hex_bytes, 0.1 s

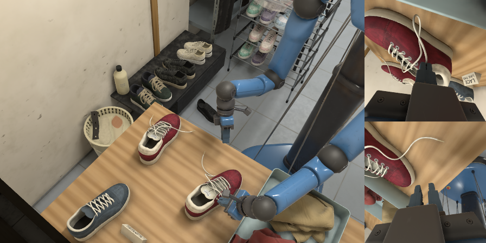R 200 1109 721, 8 92 -38, -7 38 92, 16. L 169 1119 448, -45 79 41, -56 11 -82, 1. Base. Camera 2039, 1 81 59, 100 -2 0

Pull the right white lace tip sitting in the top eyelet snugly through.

8757107BB7218FE86FDCF80380581584574A875FFF800800800
